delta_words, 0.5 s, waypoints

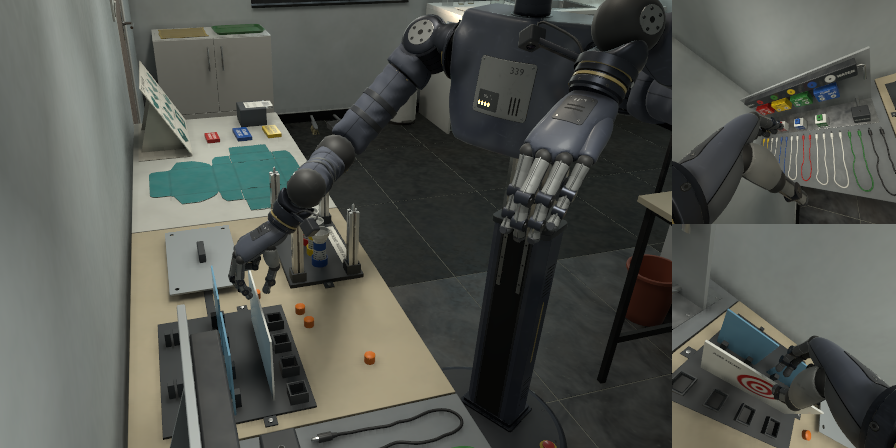R -147 661 948, 0 100 0, -96 0 -28, 19, tips 15 30 124, 24 64 125, 6 64 126, -10 40 66, -22 39 60. L 237 313 615, 0 100 0, 70 0 71, 96, tips 15 12 123, 21 -106 124, 4 -106 125, -13 -107 122, -28 -104 102. Base. Camera 1638, 0 48 88, 100 -1 0

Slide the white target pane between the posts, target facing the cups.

R down 43 away 1 open 1t500500500i500500500m500500500r500500501l500500500 L right 0 B500500500
